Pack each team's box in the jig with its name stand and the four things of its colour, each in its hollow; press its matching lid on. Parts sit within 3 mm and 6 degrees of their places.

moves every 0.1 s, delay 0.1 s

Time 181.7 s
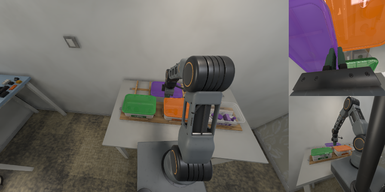C552 R549659366500600500490500401009e545551304 E498552

R552497475
R552498475
R553498475
R553497475
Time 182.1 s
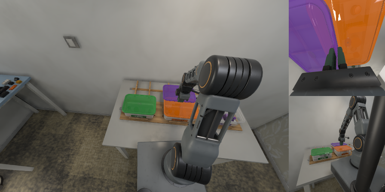C552 R571658356501600500490500401009e553548297 E498552

R552497475
R552497476500500498500
R552498476
R553498475
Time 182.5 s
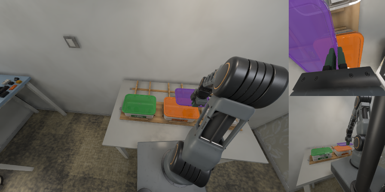C552 R592656345502600500490501401009e561548292 E498552

R553497475
R553497476
R550498477499499499500
R546498479
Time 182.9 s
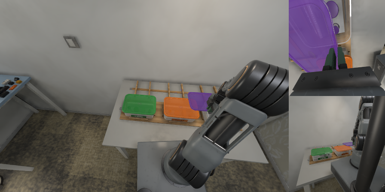C552 R614655335502600500490500400009e569549289 E498552

R539498483
R533499485
R529501487
R527503488500500499496
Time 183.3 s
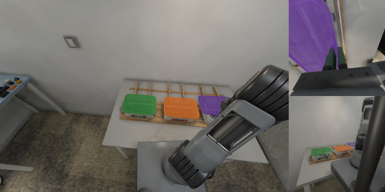C552 R628655328502600500491500400009e575551288 E498552

R524506489
R519509491
R511507495
hold
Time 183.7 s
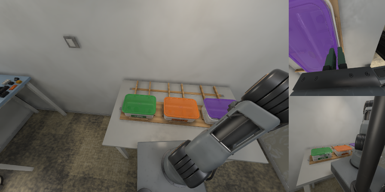C552 R636658324503600500491500400009e580554288 E498552

hold
hold
hold
hold
R499505499501500500500
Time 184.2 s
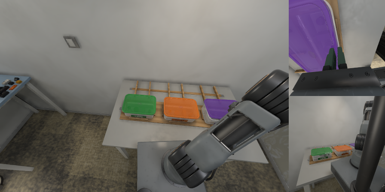C552 R636658325503600500491500400009e580554288 E498552

R499509499502500500500
R500509499
R501505499
R502503498
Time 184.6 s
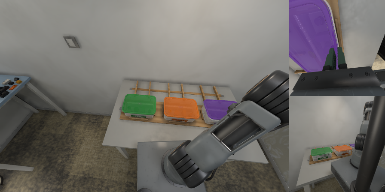C552 R636661324503600501491501400009e582555288 E498552

R503501497
R503500497
R503500497
R502503498502500500500
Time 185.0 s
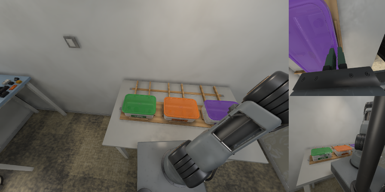C552 R637662323503600501491501400009e582555288 E498552

R501506499503500501500
R500507500504501501500
R499507501504501501500
hold
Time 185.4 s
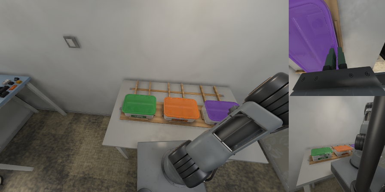C552 R637664323501600506490506401009e584556288 E498552

R500502500
hold
hold
R500500500500499501510
R500500500500499501509
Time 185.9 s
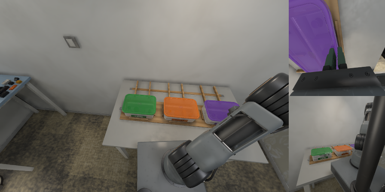C552 R637665323501600507490507401009e584556288 E498552

R500501500500500500500
hold
hold
hold
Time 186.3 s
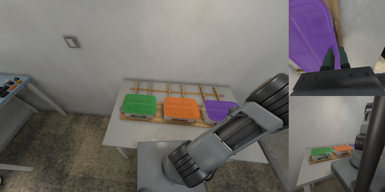C552 R637665323501600507490507401017e584556288 E498552

R500496503
R500491508499500500500
R501490518498500500500
R502495531497500500500
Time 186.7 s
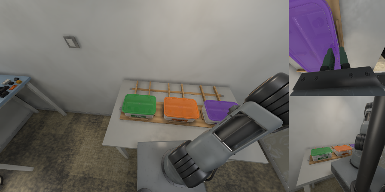C552 R637663325501600506490506401018e583556289 E498552

R503499537496500501500
R503501535496500501500
R502503526497500500500
R501509515
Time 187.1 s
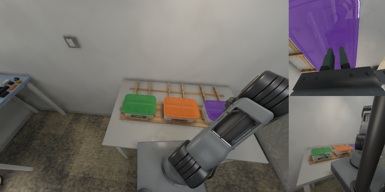C552 R638662339500600501490501400018e585562297 E498552

R500512507
R500511502
R500509500
R500513500
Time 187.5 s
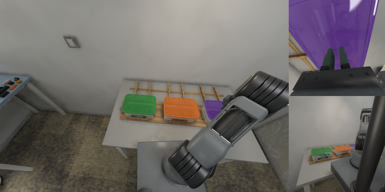C552 R639665342500600500490500400017e587563299 E498552

R500515500
hold
hold
R500503500
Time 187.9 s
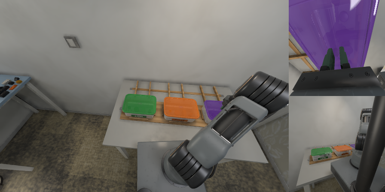C552 R639665342500600500490500400018e587564300 E498552

R500491499500500501540
R499473495500502500540
R498459487500505499540
R497461475500509500540
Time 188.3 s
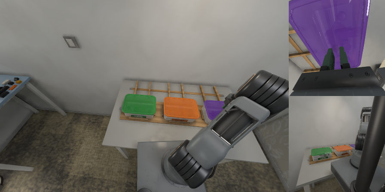C552 R638656339500600500487500401018e583559295 E498552

R497470465500512500540
R496476458500514500540
R495479458500514500540
R496484466500512501540
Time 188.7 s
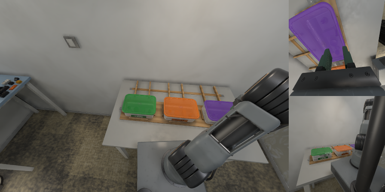C552 R637645324500600500469500405042e576550284 E498552

R498489475500509501540
R499495487499504500540
R500499495499501500534
hold
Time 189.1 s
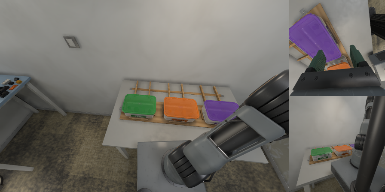C552 R636642317500600500461500408078e573548280 E498552

hold
hold
hold
hold
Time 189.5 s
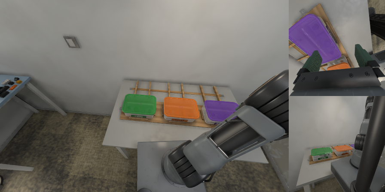C552 R636642317500600500461500408094e573548280 E498552

hold
hold
hold
hold
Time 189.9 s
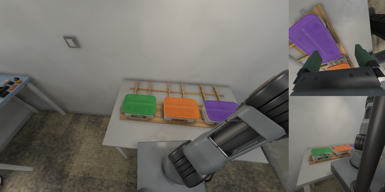C552 R636642317500600500462500408094e573548280 E498552

hold
hold
hold
hold
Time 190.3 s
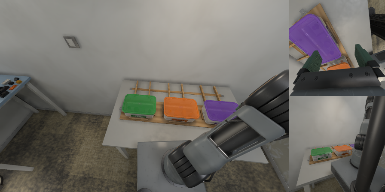C552 R636642317500600500462500408094e573548280 E498552

done
